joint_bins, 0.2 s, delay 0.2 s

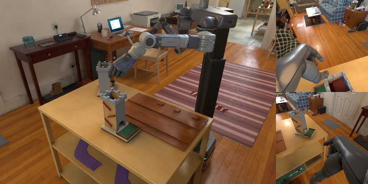R joints 98 32 -42 117 79 -106 9, 336 -335 302, 5 57 -82, 100 -10 0, 72, tips 15 -12 123, 15 106 124, 6 44 74, -10 40 66, -21 39 59. L joints 61 99 -89 52 95 -49 49, 672 506 400, 38 -36 -85, -69 -72 0, 17, tips 15 -25 124, 15 -70 126, 7 -43 74, -10 -40 66, -21 -39 60. Torso joints 631. Base. Camera 667 1449 839, -11 -86 -50, -99 12 0

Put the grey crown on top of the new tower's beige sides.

done
